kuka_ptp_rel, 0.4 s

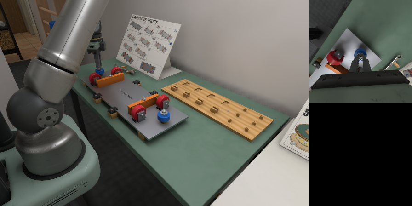R joints -13 41 54 98 -37 61 -59, 372 411 61, 0 0 -100, 66 75 0, 12. Torso joints 476. Base. Camera 27 -465 423, 53 65 -55, 78 -62 1

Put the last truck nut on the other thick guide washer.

PTP_REL {A1 -1.31, A2 -0.87, A3 -2.25, A4 0.12, A5 1.48, A6 -1.07, A7 7.45}
GRIP(6.9)
